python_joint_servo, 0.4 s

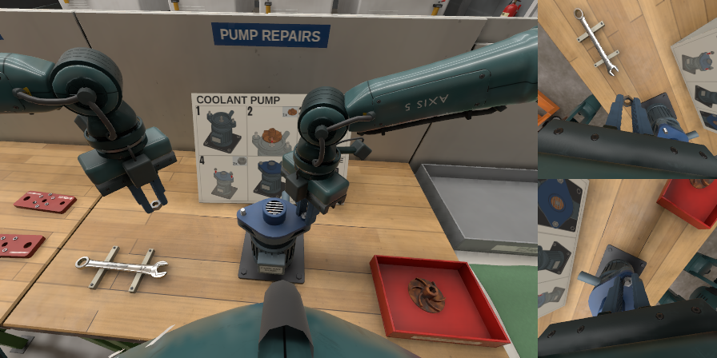R joints 113 22 -116 110 -74 68 133, 387 -54 165, -1 0 -100, -80 -60 1, 16. L joints 120 57 -114 124 -76 82 110, 364 219 214, -1 0 -100, 72 -69 0, 16. Torso joints 450. Base. Head 3 45. Camera 110 4 531, 71 4 -70, 5 -100 0
right.servo_j([1.972, 0.377, -2.021, 1.924, -1.289, 1.184, 2.327])
right.gripper.move(0.016)
left.servo_j([2.086, 0.988, -1.997, 2.172, -1.325, 1.429, 1.914])
left.gripper.move(0.016)
torso.move(0.450)
base.move(0.000, 0.000, 0.000)
head.move(0.050, 0.780)

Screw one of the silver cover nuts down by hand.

right.servo_j([1.972, 0.376, -2.021, 1.922, -1.289, 1.184, 2.334])
right.gripper.move(0.030)
left.gripper.move(0.000)
head.move(0.049, 0.779)
